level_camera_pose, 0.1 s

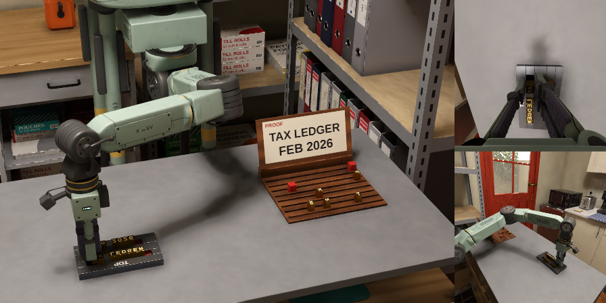R -280 944 1198, 1 100 -7, -29 7 96, 16. Base. Camera 998, 0 51 86, 100 0 0
R430736549501600493471507596016 B500500500

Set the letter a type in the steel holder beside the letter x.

R430737549501600493471507596012
